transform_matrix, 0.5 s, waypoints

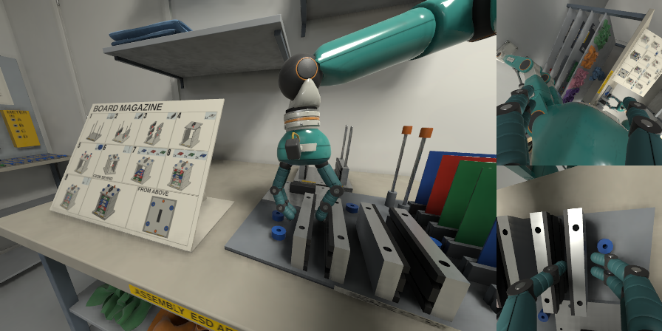R 286 -333 62, -18 8 -98, 93 34 -14, 34, tips 0 -26 145, 12 25 146, -12 25 147. L 94 362 85, 40 -71 -58, 61 -27 75, 126, tips 0 75 145, 12 -74 147, -12 -74 147. Base. Head -46 16. Camera 173 -67 227, 67 -69 -28, -72 -70 0
right matrix: -0.319 0.931 -0.179 0.286 0.938 0.337 0.084 -0.333 0.138 -0.141 -0.980 0.062; gripper: 0.034; thumb: 0.000 -0.026 0.145; index: 0.012 0.025 0.146; middle: -0.012 0.025 0.147
left matrix: 0.688 0.607 0.397 0.094 0.650 -0.271 -0.710 0.362 -0.324 0.747 -0.581 0.085; gripper: 0.126; thumb: 0.000 0.075 0.145; index: 0.012 -0.074 0.147; middle: -0.012 -0.074 0.147
base: 0.000 0.000 0.000
head: -0.801 0.280

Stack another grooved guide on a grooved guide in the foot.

right matrix: -0.319 0.931 -0.176 0.285 0.938 0.337 0.083 -0.334 0.137 -0.139 -0.981 0.060; gripper: 0.025; thumb: 0.000 -0.023 0.145; index: 0.012 0.019 0.146; middle: -0.012 0.018 0.147
